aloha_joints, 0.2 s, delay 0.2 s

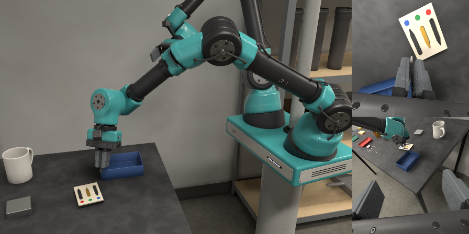R joints 20 -2 132 88 41 48, 432 -271 310, 76 57 -32, 58 -81 -7, 94. L joints -19 59 82 -53 53 -69, 764 69 87, 22 30 -93, 82 -57 1, 8. Camera 920 1051 656, -35 -85 -39, -93 38 0
[-0.340, 1.026, 1.434, -0.930, 0.928, -1.202, 0.09, 0.352, -0.041, 2.302, 1.530, 0.721, 0.845, 1.00]

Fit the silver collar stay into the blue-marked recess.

[-0.303, 1.126, 1.177, -0.777, 1.145, -1.009, 0.09, 0.353, -0.041, 2.302, 1.529, 0.722, 0.846, 1.00]
